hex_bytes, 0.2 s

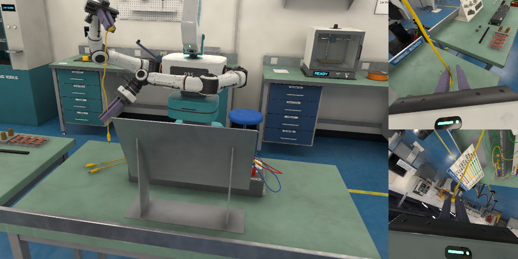R -316 120 1248, 42 41 -81, 76 33 56, 13. L -395 516 1315, -66 65 -38, -50 0 87, 19. Base. Camera 725, 1 39 92, 100 -3 0

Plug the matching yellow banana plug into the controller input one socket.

8017FF804800800800FF27107E98A5800800800B30800800800
